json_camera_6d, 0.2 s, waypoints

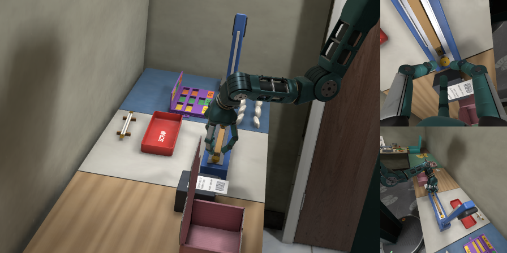R 80 64 1811, -12 90 42, 44 43 -79, 32, tips 0 -24 152, 21 12 152, -21 12 152. Base. Camera 938, 11 -90 -42
{"arm": {"position": [0.080, 0.064, 1.811], "rotation": [0.888, -0.093, 0.450, 0.444, 0.426, -0.788], "gripper": 0.032, "thumb": [0.000, -0.024, 0.152], "index": [0.021, 0.012, 0.152], "middle": [-0.021, 0.012, 0.152]}, "base": [0.000, 0.000, 0.000]}

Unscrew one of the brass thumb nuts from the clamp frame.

{"arm": {"position": [0.077, 0.065, 1.811], "rotation": [0.888, -0.093, 0.450, 0.444, 0.426, -0.788], "gripper": 0.032, "thumb": [0.000, -0.025, 0.152], "index": [0.021, 0.012, 0.152], "middle": [-0.021, 0.012, 0.152]}, "base": [0.000, 0.000, 0.000]}
